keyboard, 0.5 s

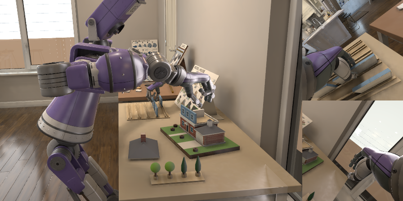R 167 275 968, 38 91 19, 81 -42 40, 18, tips 15 30 125, 24 63 125, 6 63 125, -10 41 66. L 2 542 1954, 0 100 0, 100 0 10, 16, tips 15 -31 124, 24 -64 125, 7 -61 125, -10 -40 66. Base. Camera 592, -1 27 96, 100 2 0

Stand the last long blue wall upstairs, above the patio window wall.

L> x11 thumb 0 -5 0 index 0 6 0 middle 0 3 0
